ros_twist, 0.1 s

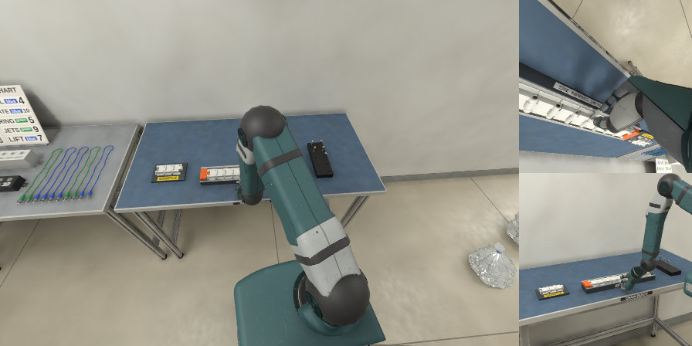R 591 131 913, 98 -2 -22, -20 37 -91, 7, tips 15 31 125, 15 63 126, 6 43 74. Base. Camera 14 159 1712, 60 -12 -79, -19 -98 0

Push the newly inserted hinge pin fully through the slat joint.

twist: {linear: {x: 0.031, y: -0.004, z: 0.011}, angular: {x: 0.02, y: -0.11, z: -0.05}}
gripper: {position: 0.008}
thumb: {thumb_x: 0.000, thumb_y: 0.000, thumb_z: 0.000}
index: {index_x: 0.000, index_y: 0.000, index_z: 0.000}
middle: {middle_x: 0.000, middle_y: 0.000, middle_z: 0.000}
cmd_vel: {linear: {x: 0.000, y: 0.000}, angular: {z: 0.00}}
